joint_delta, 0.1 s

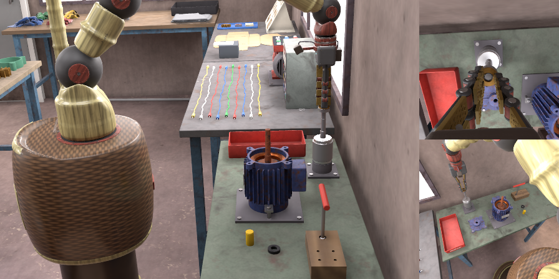R joints -2 36 20 64 0 59 17, 751 22 248, 1 0 -100, -26 -97 0, 17. Torso joints 259. Base. Camera 153 -1464 796, 14 91 -39, 98 -18 -5

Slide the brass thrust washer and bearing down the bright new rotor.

R500522511497500476501500 T499 B500500500
